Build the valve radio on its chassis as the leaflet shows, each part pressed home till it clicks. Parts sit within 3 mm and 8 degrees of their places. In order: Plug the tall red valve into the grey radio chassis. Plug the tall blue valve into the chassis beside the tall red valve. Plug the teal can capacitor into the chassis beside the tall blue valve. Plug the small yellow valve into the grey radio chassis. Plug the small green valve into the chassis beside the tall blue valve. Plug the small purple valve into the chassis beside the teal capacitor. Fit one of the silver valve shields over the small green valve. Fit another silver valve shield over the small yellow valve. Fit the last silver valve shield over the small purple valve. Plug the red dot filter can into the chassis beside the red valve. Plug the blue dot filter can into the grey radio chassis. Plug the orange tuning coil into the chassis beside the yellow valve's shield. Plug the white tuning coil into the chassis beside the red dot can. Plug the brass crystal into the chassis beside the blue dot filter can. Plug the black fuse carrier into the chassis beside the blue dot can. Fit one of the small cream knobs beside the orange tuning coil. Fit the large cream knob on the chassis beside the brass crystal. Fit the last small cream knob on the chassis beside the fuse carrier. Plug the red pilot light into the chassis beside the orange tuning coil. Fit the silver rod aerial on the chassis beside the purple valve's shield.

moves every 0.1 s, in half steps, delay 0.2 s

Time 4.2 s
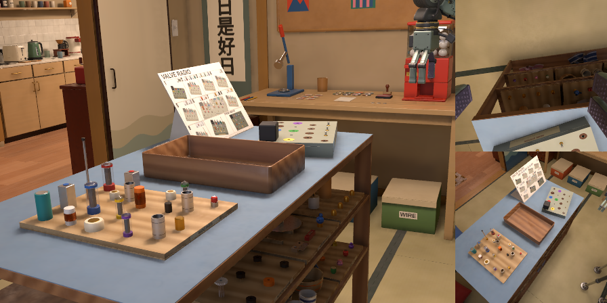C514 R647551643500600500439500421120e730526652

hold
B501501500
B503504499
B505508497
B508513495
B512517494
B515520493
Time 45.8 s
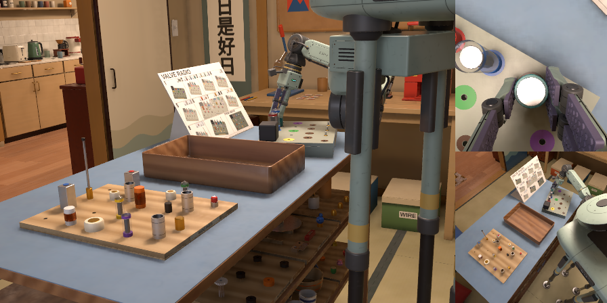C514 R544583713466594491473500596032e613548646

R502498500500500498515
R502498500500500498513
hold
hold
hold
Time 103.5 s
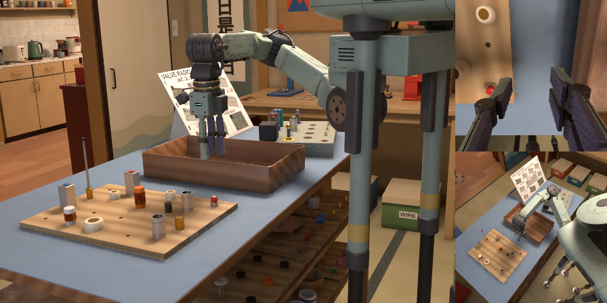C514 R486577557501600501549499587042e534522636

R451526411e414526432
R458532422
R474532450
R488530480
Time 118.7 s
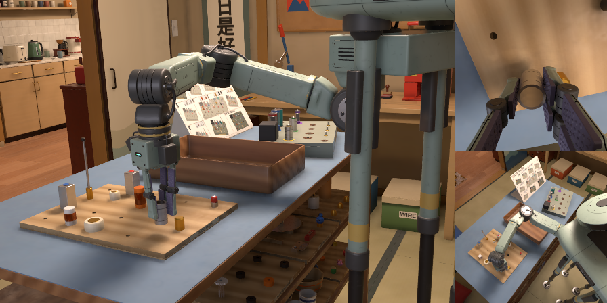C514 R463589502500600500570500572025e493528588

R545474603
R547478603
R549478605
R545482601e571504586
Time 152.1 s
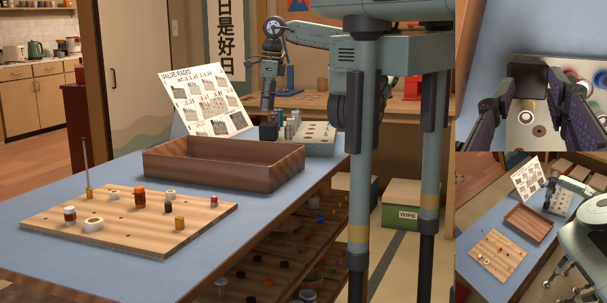C514 R528568662488599503518499598037e621530637

R437504409498494498500
R435504409498496498500
R434506406498496498500
R436506407498496498500e420488522
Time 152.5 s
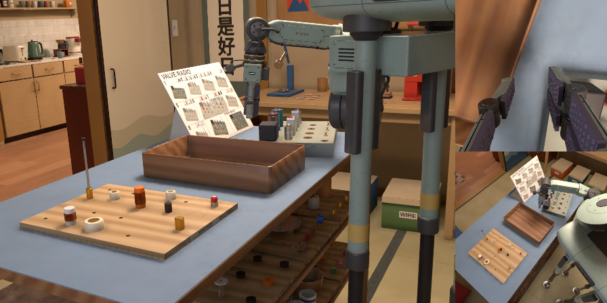C514 R514569642490599502514499599037e611524641

R436506407498496498500e409512530
R435506409498496498500e404508524
R435506409498494498500e400494511
R436506405498494498500e390506510
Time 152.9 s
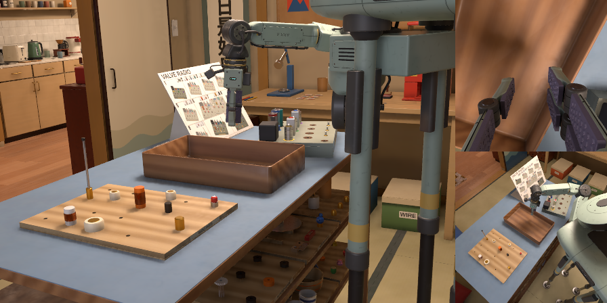C514 R500570622492600502512499599037e593521645

R437508409498496498500e389510503
R435510409498496498500e390496489
R434508406498496500500e383504482
R436508405500496500500e382518480
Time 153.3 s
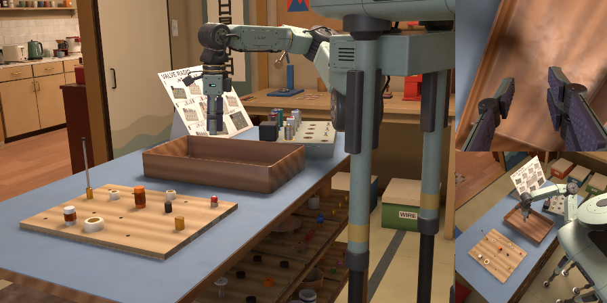C514 R487572602495600501508500600037e570522647

R435510409500496498500e387510469
R437510411498496498500e399496458
R437508409498494498500e404494451
R436510407
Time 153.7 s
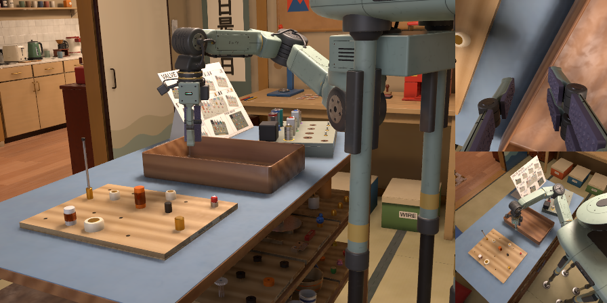C514 R473574582497600501505499600037e545523642

R435514409500496500500
R437514409500496500500
R437516409500494498500
R437520411
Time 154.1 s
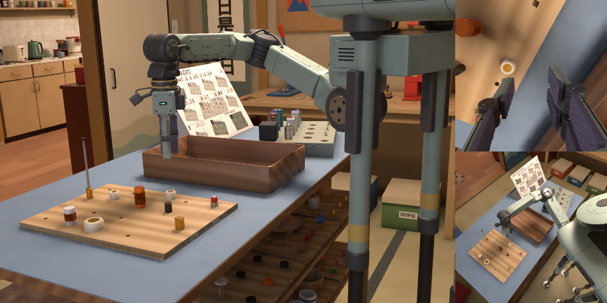C514 R459576562499600500502500600037e524522629

R440528417498496500500
R457534442
R476536469
R491522491
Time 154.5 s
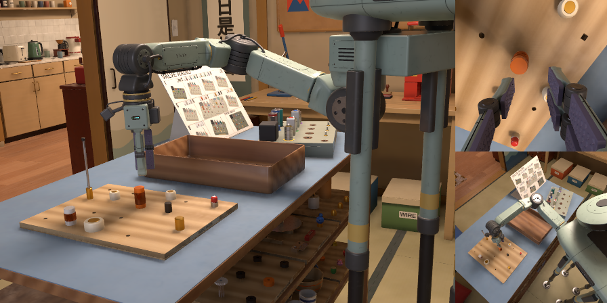C514 R447581544501600500499500600037e507524613

R496508499
hold
R500500502500500500500
R502504502
R502524500
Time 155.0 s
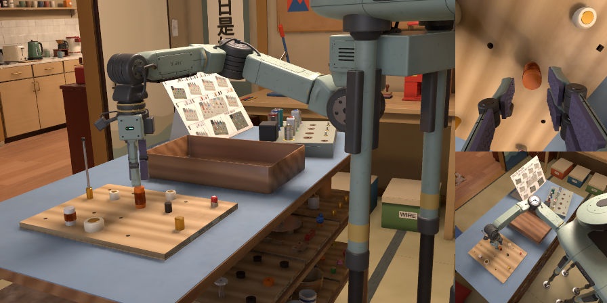C514 R445585541500600500499500600037e504526610

R500546500500500500494
R500546500
R500532500
R502514500
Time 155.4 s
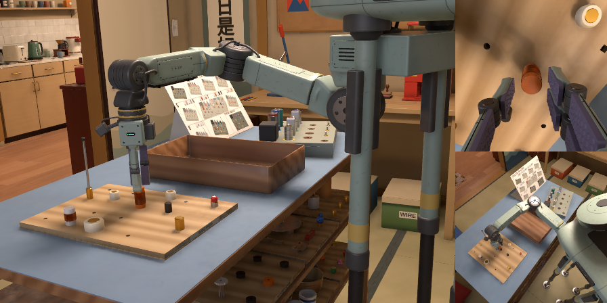C514 R445590541500600500499500600036e503529610

R500506500
hold
R500500500500500500469
hold
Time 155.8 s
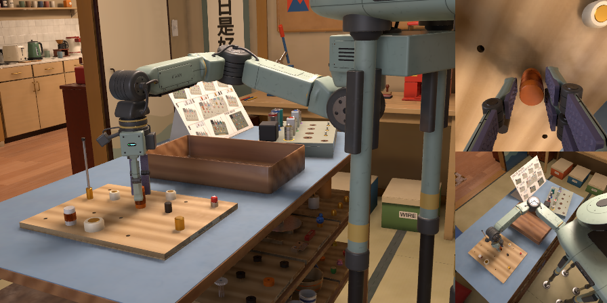C514 R445595541500600500498500600031e503530611

hold
hold
hold
hold
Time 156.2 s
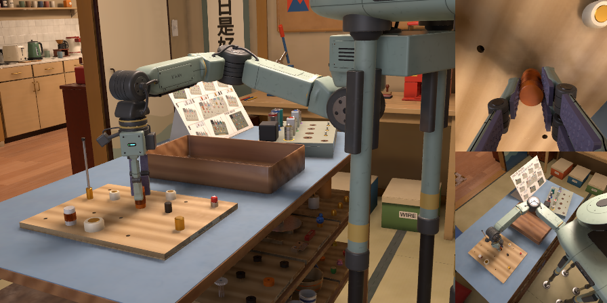C514 R445595541500600500498500600023e503530611

hold
hold
R500474500
R502448502
R514438516
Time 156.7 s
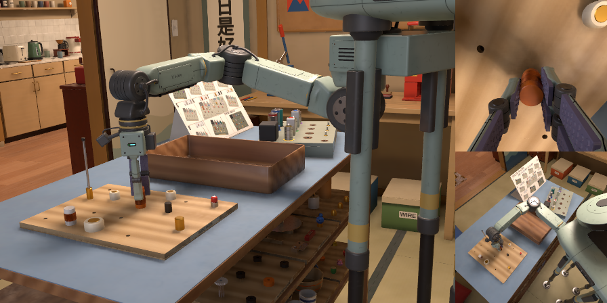C514 R445595541500600500498500600022e503530611

R530446532
R551456553
R567464569e564484567
R575472576
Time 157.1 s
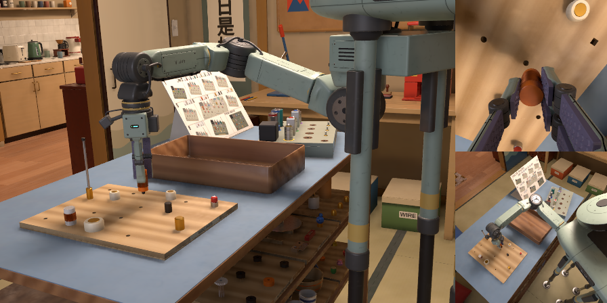C514 R448584545500600500498500600022e507525613

R575480576
R576484579
R578484581
R578486581
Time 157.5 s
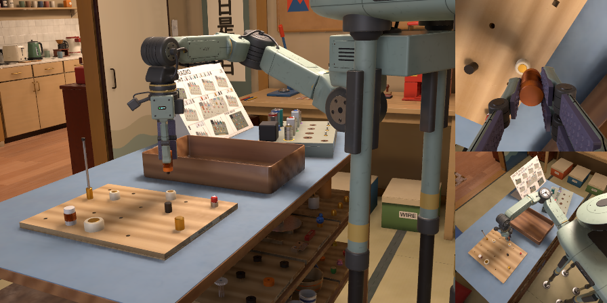C514 R463577560499600500498500600022e523522628

R576488579
R576490579e597518547
R576492579
R578492581
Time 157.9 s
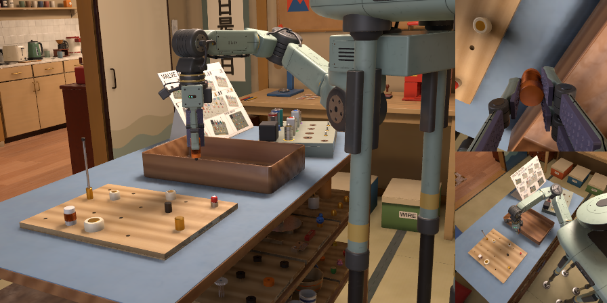C514 R479574577499600500499500600022e543522641

R578492579
R578492579
R576494581
R576494581e622504496
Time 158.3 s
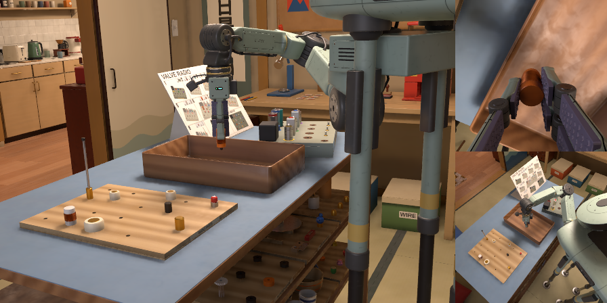C514 R495572594499600500499500600022e566526648

R578496581e625496484
R578494579e623488472
R578496581e618494465
R576496579e611488456
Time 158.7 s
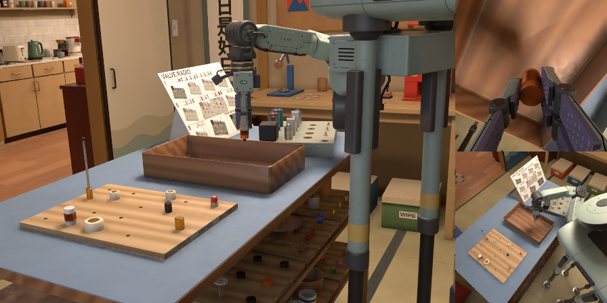C514 R512571611500600500498500600022e592529648

R576496579e597500456
R576496581e589496451
R574500578e579496450
R578500581e571504453
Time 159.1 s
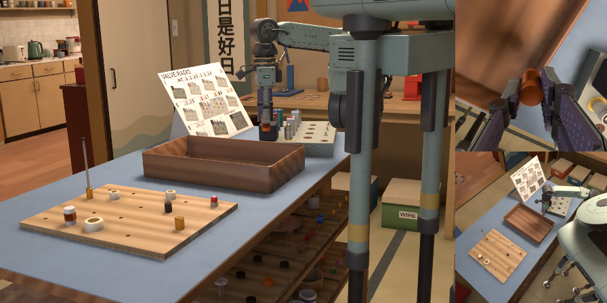C514 R528570628500600500498500600022e616528640

R577502577e561496452
R576506579e552496455
R574508578
R571516576e534508468
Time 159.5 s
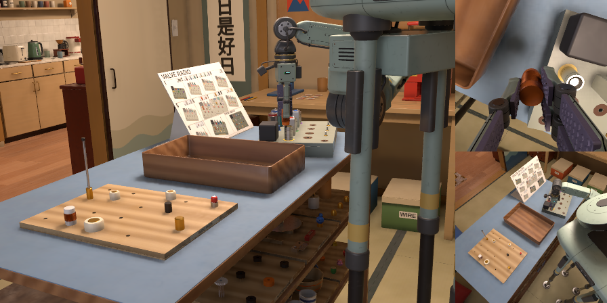C514 R545570645500600499498501600022e632528629

R564526567e529494467
R543532544e519498478
R518534518
R503524504
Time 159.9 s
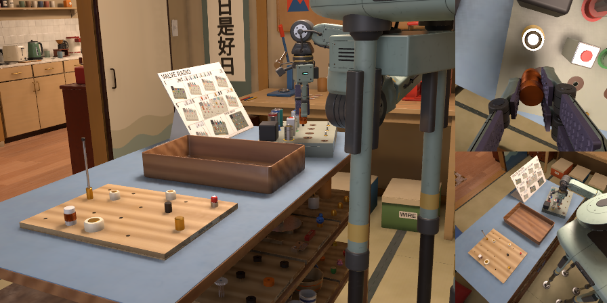C514 R560574660500600499498501600022e640529622

hold
hold
R500514500
R500528500
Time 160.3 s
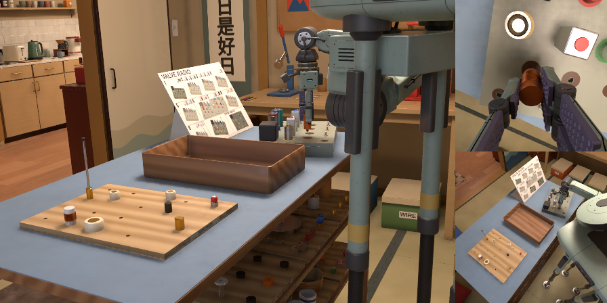C514 R562578663500600500498500600022e641530621

R500530500
R500522500
R500522498
R500524500
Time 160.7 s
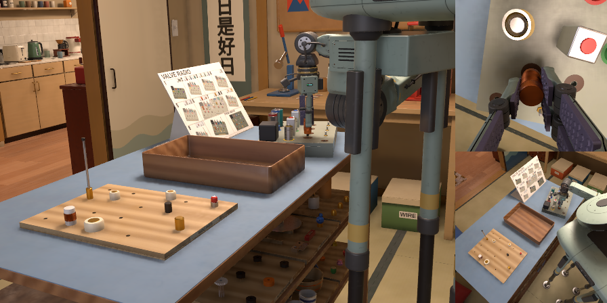C514 R562583663500600500499500600022e642533621

R500516500
hold
hold
R500504500
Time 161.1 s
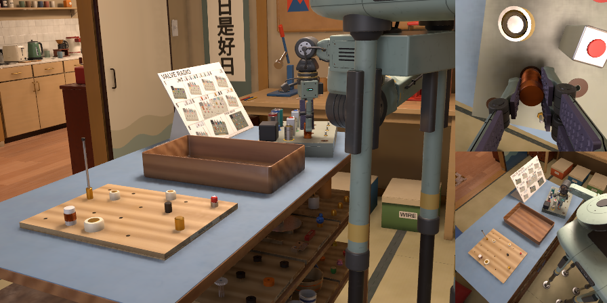C514 R562586663500600500498500600022e642534621

R498498500
R498496500
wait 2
R500496500500500500515
R500496500500500500514
hold
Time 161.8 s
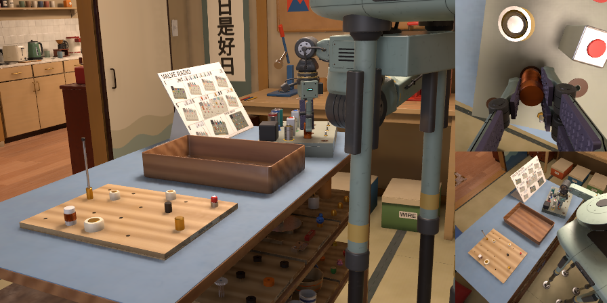C514 R562586663500600500498500600022e642534621

hold
hold
hold
hold
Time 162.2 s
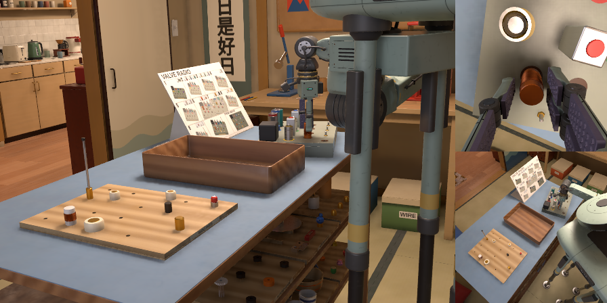C514 R562585663500600500498500600036e642534621

hold
R500478500
R496456497
R480454481
R461466462500500500503
R439478443
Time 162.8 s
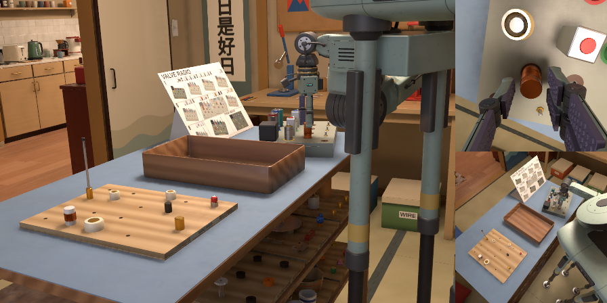C514 R562580663500600500499500600036e642531621

R426484432
R421490427
R417494422
R417496422
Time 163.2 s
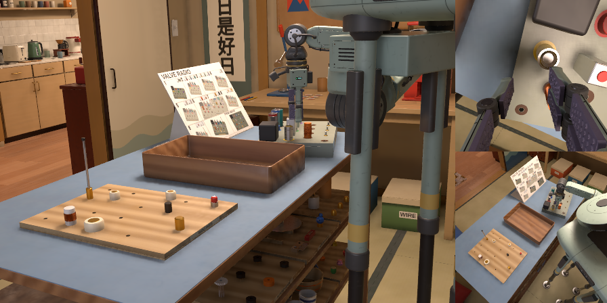C514 R551575652500600501499499600039e636526625

R419498425e433500550
R419498427e424504553
R417500424e415492545
R417502424e405500548
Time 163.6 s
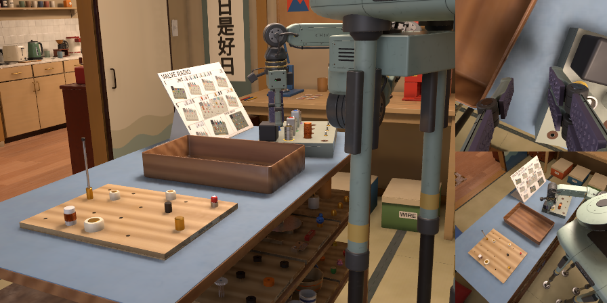C514 R533574636501600501499499600039e623521633

R419502425e399508545
R419502425e389518544
R419502423e385506529
R419502425e385492515
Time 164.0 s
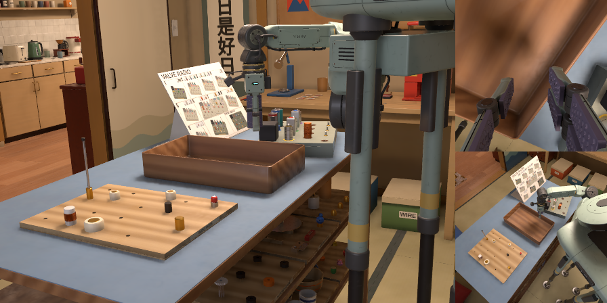C514 R516574620501600501499499600039e603520643

R419502427e381506512
R417504424e378508504
R419506425e384496489
R421502425e385502483
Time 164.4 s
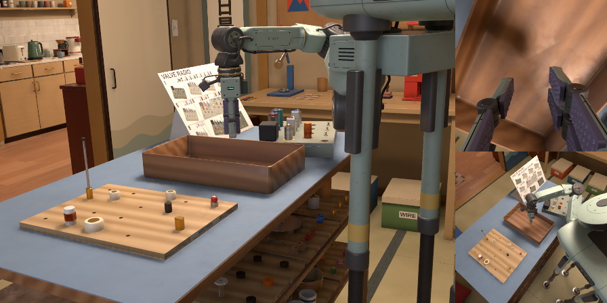C514 R499574603501600500499500600039e577521647

R419502425e382518480
R417506426e387512469
R421506427e401498459
R421504427
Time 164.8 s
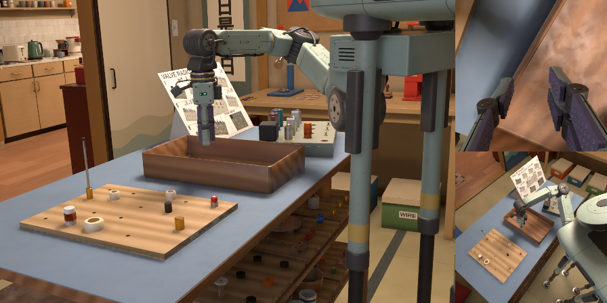C514 R481575587501600500499500600039e551522644

R419504425
R419506427
R419504427
R417506426
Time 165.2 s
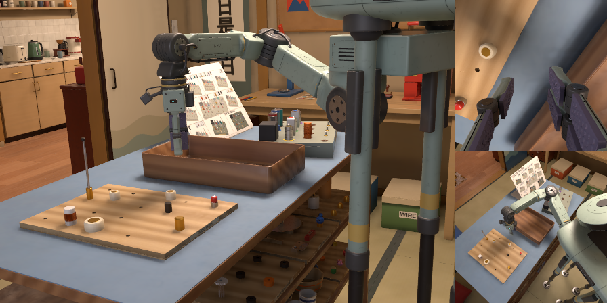C514 R464576571501600500499500600039e529522633

R417506424
R419508427
R417508426
R417508426
